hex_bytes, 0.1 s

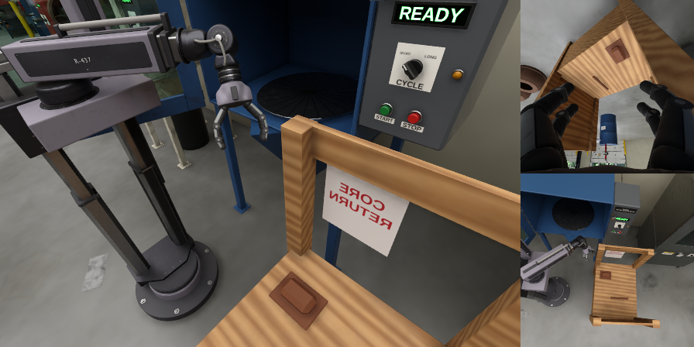R -85 384 590, 10 88 -47, 98 1 22, 95, tips 18 -55 146, 18 55 147, -18 55 147, -18 -55 147. Camera 1448, -6 65 76, 100 10 0

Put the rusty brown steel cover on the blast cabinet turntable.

6F87EE8947B38017AA400800800800800800800800800800800800800
